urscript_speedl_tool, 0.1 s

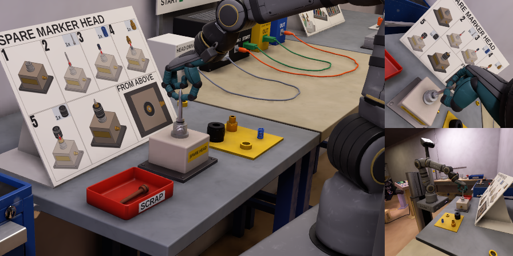R -4 399 1196, 0 100 0, -84 0 54, 0, tips 14 30 90, 15 47 92, 5 37 54. Base. Camera 536, 2 36 93, 100 -5 0

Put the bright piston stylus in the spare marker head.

speedl(in_tool([0.004, 0.002, 0.015, 0.00, 0.00, 0.00]), a=5)
rq_move(255)
set_thumb([0.000, 0.000, 0.000])
set_index([0.000, 0.000, 0.000])
set_middle([0.000, 0.000, 0.000])
set_base([0.000, 0.000, 0.00])
